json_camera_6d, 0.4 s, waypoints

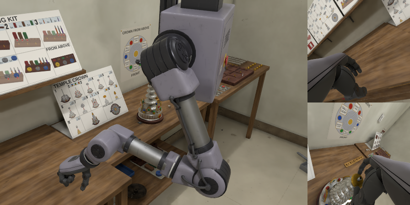R -6 -109 1682, -8 88 46, 29 -42 86, 20, tips 16 22 108, 23 70 109, 5 44 64, -12 42 57, -28 39 52. L -258 268 971, -12 90 41, 92 26 -29, 40, tips 15 -19 124, 23 -75 125, 5 -74 125, -11 -40 66, -27 -38 59. Base. Camera 888, 5 -89 -45
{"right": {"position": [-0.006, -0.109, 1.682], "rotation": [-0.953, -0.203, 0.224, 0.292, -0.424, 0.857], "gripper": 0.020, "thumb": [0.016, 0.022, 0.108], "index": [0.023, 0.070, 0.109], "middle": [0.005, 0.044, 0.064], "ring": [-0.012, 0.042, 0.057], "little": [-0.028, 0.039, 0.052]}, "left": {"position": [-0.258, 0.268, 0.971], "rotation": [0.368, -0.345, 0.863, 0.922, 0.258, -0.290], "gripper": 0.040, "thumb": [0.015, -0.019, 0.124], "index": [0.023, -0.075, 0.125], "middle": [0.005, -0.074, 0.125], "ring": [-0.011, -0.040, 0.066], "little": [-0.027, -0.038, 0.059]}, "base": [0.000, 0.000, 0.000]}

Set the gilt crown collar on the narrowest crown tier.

{"right": {"position": [-0.006, -0.109, 1.682], "rotation": [-0.953, -0.203, 0.224, 0.291, -0.424, 0.858], "gripper": 0.030, "thumb": [0.015, 0.014, 0.109], "index": [0.023, 0.077, 0.110], "middle": [0.005, 0.044, 0.067], "ring": [-0.012, 0.041, 0.059], "little": [-0.027, 0.039, 0.054]}, "left": {"position": [-0.258, 0.268, 0.971], "rotation": [0.368, -0.345, 0.863, 0.922, 0.258, -0.290], "gripper": 0.040, "thumb": [0.015, -0.019, 0.124], "index": [0.023, -0.075, 0.125], "middle": [0.005, -0.074, 0.125], "ring": [-0.012, -0.040, 0.066], "little": [-0.027, -0.038, 0.059]}, "base": [0.000, 0.000, 0.000]}
